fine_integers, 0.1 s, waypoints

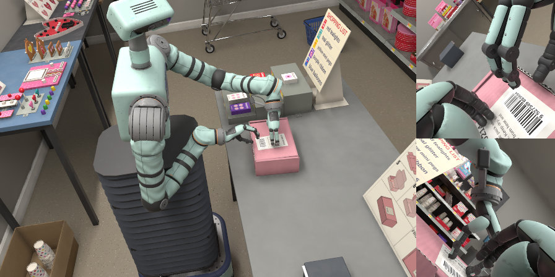R 381 -51 904, 75 -5 -65, 65 -5 76, 21, tips 13 21 105, 17 55 105, 3 55 105. L 454 -55 886, 0 -2 -100, 7 100 -2, 27, tips 15 -20 104, 18 -58 105, 3 -60 105. Base. Camera 211 -1153 1832, 0 78 -63, 99 -10 -12
38102,-5097,90438,17637,16445,7557,2112,1339,2141,10474,1742,5501,10496,343,5525,10503,45394,-5501,88633,1146,31362,-339,2700,1468,-1958,10417,1760,-5834,10502,337,-6003,10506,0,0,0

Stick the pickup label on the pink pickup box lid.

37317,-7724,91415,17561,16389,7585,1977,1324,2289,10475,1740,5508,10494,280,5555,10575,45402,-5514,88040,1017,31364,-353,1302,1368,-3158,10217,1760,-5134,10402,337,-5603,10406,88,68,-1
